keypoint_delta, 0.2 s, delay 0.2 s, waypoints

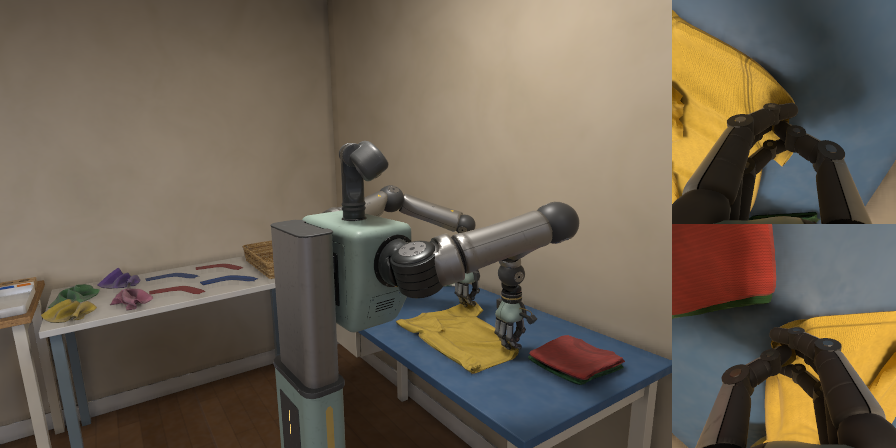R 525 680 1285, 5 100 2, -91 6 -41, 0, tips 0 0 141, 23 -6 141, 0 15 149, -23 -4 142. L 475 656 1580, 5 100 3, 90 -6 43, 0, tips 0 -2 140, 23 5 141, 0 -16 149, -23 4 142. Base. Camera 1559, -1 21 98, 100 5 0

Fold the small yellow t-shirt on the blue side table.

R494497496506498504506500505t500513492i500500500m500478491r500499499 L491485498497500497497500497t500489493i500501500m500523491r500502499 B500500500
